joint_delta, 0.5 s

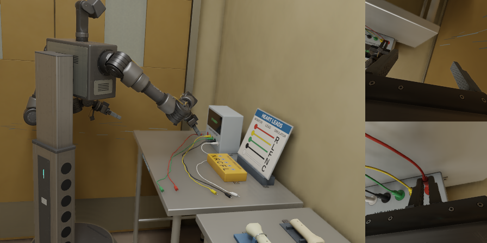R joints 43 33 -41 82 -69 -74 135, 635 -378 59, 47 -37 -80, 61 79 -1, 11. L joints -24 7 -27 136 1 -50 -1, 370 69 109, 76 -44 -48, 45 89 -9, 110. Torso joints 845. Base. Camera -1125 -1531 688, 78 57 -26, 60 -79 9

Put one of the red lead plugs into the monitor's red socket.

R507510483495534516480489 L500500500500500500499500 B500500500
